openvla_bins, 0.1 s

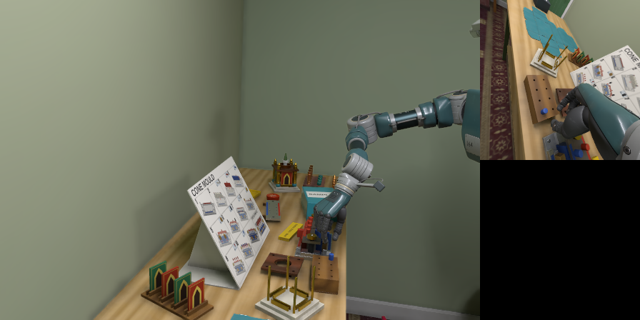R 264 228 1279, -3 97 24, -83 11 -55, 11, tips 15 28 124, 15 65 125, 7 43 73, -9 40 65, -21 40 59. Base. Camera 617, 3 -97 -24

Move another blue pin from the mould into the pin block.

127 124 145 128 126 128 28 128 128 128 128 128 128 128 128 128 128 128 128 128 128 128 128 128 128
